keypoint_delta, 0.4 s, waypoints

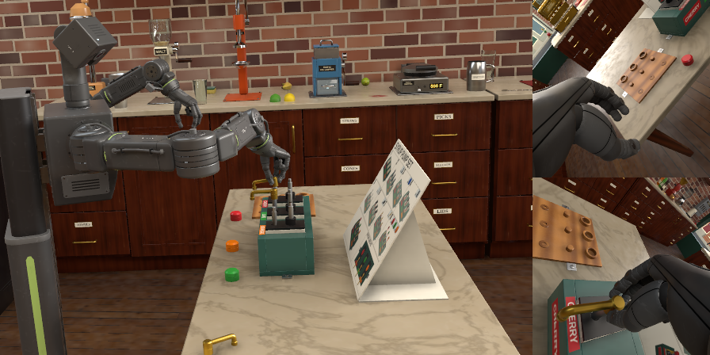R -1 485 1858, 4 100 6, 67 -7 74, 12, tips 11 26 105, 21 51 107, 5 50 105, -8 36 47, -18 35 43. L -274 397 2266, 1 100 0, -96 0 26, 33, tips 12 -17 105, 20 -62 105, 5 -62 105, -8 -34 55, -18 -33 50. Base. Camera 1448, -1 25 97, 100 5 0

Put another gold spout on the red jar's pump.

R500500500492501491508499509t501493500i499510499m500508500r500499500l500499502 L500500500504500499496500501t500500500r500500499l501500499 B500500500
